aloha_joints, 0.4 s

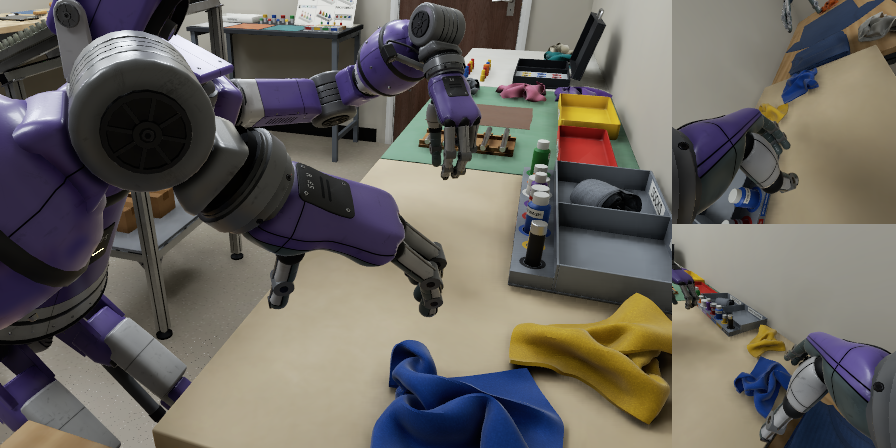R joints 125 69 -62 106 105 -72 21, 513 -214 213, -7 34 -94, 90 42 9, 96, tips 15 -10 124, 21 104 125, 4 104 125, -13 105 122. L joints 101 62 -37 100 99 -90 -21, 511 267 150, 0 0 -100, -56 83 0, 37, tips 15 -20 124, 24 -73 125, 6 -73 125, -10 -40 66. Torso joints 303. Base. Camera 629 -566 455, -30 84 -45, 94 34 0
[1.769, 1.086, -0.638, 1.747, 1.724, -1.567, -0.363, 0.39, 0.015, -0.020, 0.124, 0.024, -0.073, 0.125, 0.006, -0.073, 0.125, -0.010, -0.040, 0.066, 2.189, 1.202, -1.087, 1.846, 1.831, -1.253, 0.358, 1.00, 0.015, -0.010, 0.124, 0.021, 0.104, 0.125, 0.004, 0.104, 0.125, -0.013, 0.105, 0.122, 0.303, 0.000, 0.000, 0.000]

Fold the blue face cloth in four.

[1.809, 0.903, -0.702, 1.691, 1.645, -1.563, -0.358, 0.25, 0.015, -0.027, 0.123, 0.023, -0.069, 0.125, 0.006, -0.069, 0.124, -0.010, -0.041, 0.066, 2.189, 1.203, -1.087, 1.846, 1.831, -1.253, 0.358, 1.00, 0.015, -0.010, 0.123, 0.021, 0.104, 0.125, 0.004, 0.105, 0.125, -0.013, 0.105, 0.122, 0.303, 0.000, 0.000, 0.000]
